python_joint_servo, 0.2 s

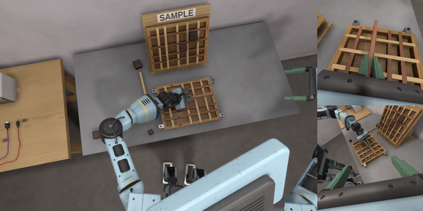R joints 78 46 -30 68 -69 102 -57, 531 -314 350, 5 82 -58, 100 -9 -3, 110. L joints 81 35 -98 88 -83 24 -38, 531 49 55, 29 -71 -64, -95 -27 -14, 11. Torso joints 509. Base. Camera 231 212 1113, 22 2 -98, 7 -100 0
right.servo_j([1.358, 0.797, -0.531, 1.193, -1.207, 1.775, -1.001])
right.gripper.move(0.110)
left.servo_j([1.415, 0.614, -1.707, 1.532, -1.452, 0.410, -0.670])
left.gripper.move(0.011)
torso.move(0.509)
base.move(0.000, 0.000, 0.000)

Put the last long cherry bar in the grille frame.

right.servo_j([1.358, 0.797, -0.531, 1.194, -1.208, 1.774, -0.999])
left.servo_j([1.437, 0.589, -1.745, 1.515, -1.502, 0.430, -0.609])
left.gripper.move(0.000)
